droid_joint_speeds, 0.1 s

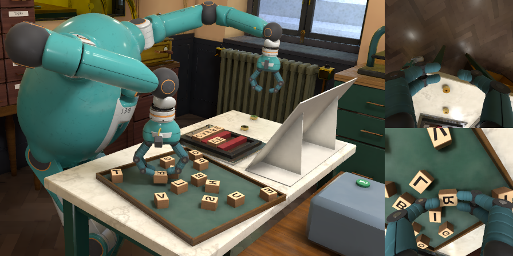R joints 106 106 -94 123 -83 72 22, 390 -388 34, 1 0 -100, -96 -28 -1, 28, tips 0 -24 129, 12 21 130, -12 21 131. L joints 115 79 -95 84 -74 81 19, 557 366 80, -1 0 -100, 99 -13 -1, 28, tips 0 23 130, 12 -22 131, -12 -22 131. Torso joints 416. Base. Camera 705 -1323 523, -23 91 -34, 96 27 6

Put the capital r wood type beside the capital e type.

[0.14, -0.02, 0.19, -0.03, 0.20, 0.31, 0.07, 0.90, 0.000, 0.000, 0.000, 0.000, 0.000, 0.000, 0.000, 0.000, 0.000, 0.00, 0.00, 0.00, 0.00, 0.00, 0.00, 0.00, 0.78, 0.000, 0.000, 0.000, 0.000, 0.000, 0.000, 0.000, 0.000, 0.000, 0.000, 0.000, 0.000, 0.00]
